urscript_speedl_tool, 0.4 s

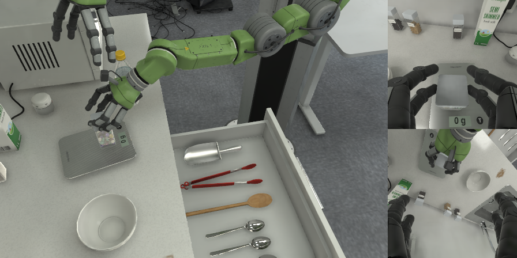R -241 402 576, -19 94 -29, 76 -5 -65, 126, tips 18 -74 147, 18 74 147, -18 74 147, -18 -74 147. L -272 642 585, -76 59 -27, -34 0 94, 42, tips 18 29 146, 18 -29 146, -18 -30 147, -18 30 147. Camera 1721, 0 76 64, 100 0 0

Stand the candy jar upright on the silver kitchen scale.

speedl(in_tool([0.000, -0.001, 0.000, 0.00, 0.00, 0.00]), a=5) # right
rq_move(0) # right
set_thumb([0.000, 0.000, 0.000]) # right
set_index([0.000, 0.000, 0.000]) # right
set_middle([0.000, 0.000, 0.000]) # right
set_ring([0.000, 0.000, 0.000]) # right
speedl(in_tool([-0.029, 0.045, 0.091, 0.05, 0.00, -0.01]), a=5) # left
rq_move(169) # left
set_thumb([0.000, 0.000, 0.000]) # left
set_index([0.000, 0.000, 0.000]) # left
set_middle([0.000, 0.000, 0.000]) # left
set_ring([0.000, 0.000, 0.000]) # left
